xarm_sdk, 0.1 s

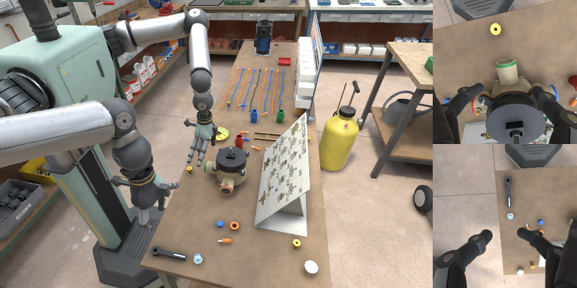R 453 -300 291, 0 1 -100, -1 100 0, 36, tips 0 -28 145, 23 99 133, 0 26 147, -23 101 131. L 474 113 162, 0 -2 -100, 28 96 -2, 71, tips 0 50 145, 23 -103 129, 0 -39 147, -23 -103 129. Base. Camera 722 -619 857, -21 73 -65, 97 23 -5
right.set_servo_cartesian([452.9, -299.6, 291.2, 179.7, 0.3, -179.3])
right.set_gripper_position(244)
right.move_thumb(0.0, -27.9, 144.9)
right.move_index(23.0, 98.7, 132.6)
right.move_middle(0.0, 26.1, 146.7)
right.move_ring(-23.0, 101.0, 130.7)
left.set_servo_cartesian([474.3, 113.5, 162.1, -178.9, 0.2, 163.9])
left.set_gripper_position(481)
left.move_thumb(0.0, 50.0, 145.4)
left.move_index(23.0, -102.9, 128.9)
left.move_middle(0.0, -39.1, 146.5)
left.move_ring(-23.0, -102.7, 129.2)
base.move(0.0, 0.0, 0.0)

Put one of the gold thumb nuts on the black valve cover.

right.set_servo_cartesian([452.9, -299.7, 291.3, 179.8, 0.3, -179.3])
right.set_gripper_position(243)
right.move_thumb(0.0, -27.6, 144.8)
right.move_index(23.0, 102.8, 128.6)
right.move_middle(0.0, 26.7, 146.7)
right.move_ring(-23.0, 103.2, 128.5)
left.set_servo_cartesian([449.8, 111.8, 147.4, -179.0, 0.1, 159.9])
left.set_gripper_position(363)
left.move_thumb(0.0, 41.0, 144.4)
left.move_index(23.0, -102.8, 129.0)
left.move_middle(0.0, -28.1, 146.5)
left.move_ring(-23.0, -103.0, 128.8)
